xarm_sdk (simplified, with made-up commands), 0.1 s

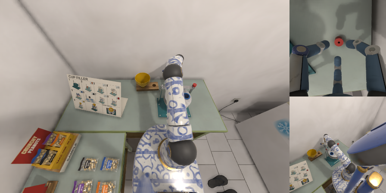R 658 -95 64, 0 2 -100, 69 -72 -1, 41, tips 0 -29 146, 25 14 147, -24 14 146. Base. Camera 12 152 757, 57 0 -82, 1 -100 0
arm.set_servo_cartesian([657.9, -95.1, 63.6, -179.4, -0.7, 44.0])
arm.set_gripper_position(246)
arm.move_thumb(0.0, -28.8, 146.2)
arm.move_index(25.4, 14.0, 146.7)
arm.move_middle(-24.1, 13.8, 146.3)
base.move(0.0, 0.0, 0.0)

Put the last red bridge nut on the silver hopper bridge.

arm.set_servo_cartesian([659.9, -97.1, 44.6, -179.4, -0.7, 43.8])
arm.set_gripper_position(245)
arm.move_thumb(0.0, -28.9, 146.2)
arm.move_index(25.4, 13.9, 146.8)
arm.move_middle(-24.5, 13.9, 146.4)
base.move(0.0, -0.1, 0.0)
